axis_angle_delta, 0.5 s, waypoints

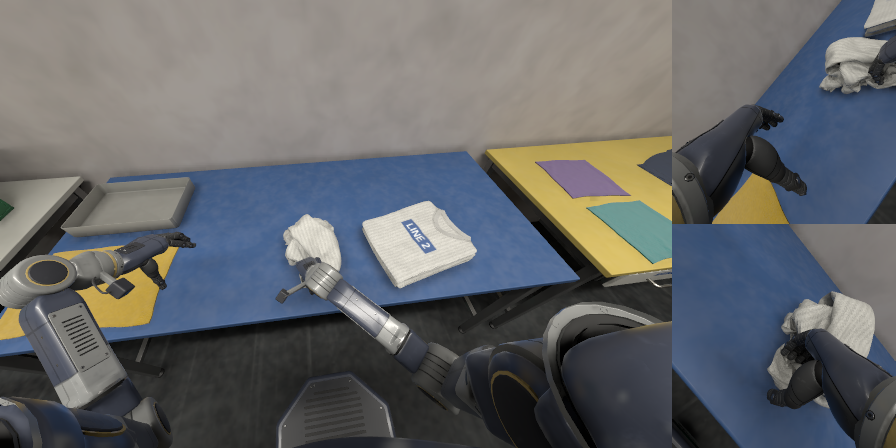R 447 37 23, 1 1 -100, 94 33 1, 59, tips 15 10 125, 21 84 125, 4 84 125, -12 85 122, -28 87 109. L 458 359 202, 16 -7 -98, -89 42 -18, 96, tips 15 12 123, 21 -106 124, 4 -106 125, -13 -107 122, -28 -104 102. Base. Head -8 50. Camera 109 -9 717, 63 -9 -77, -14 -99 0

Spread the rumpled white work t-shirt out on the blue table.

right position: 0.0 0.0 -1.0; rotation: -0.94 0.14 -0.31 0.3; gripper: 5.9; thumb: 0.0 0.0 0.0; index: 0.0 0.0 0.0; middle: 0.0 0.0 0.0; ring: 0.0 0.0 0.0; little: 0.0 0.0 0.0
left position: 0.0 -0.1 0.0; rotation: 0.87 -0.49 0.06 1.0
base: 0.0 -0.1 0.0
head: -0.9 -0.3
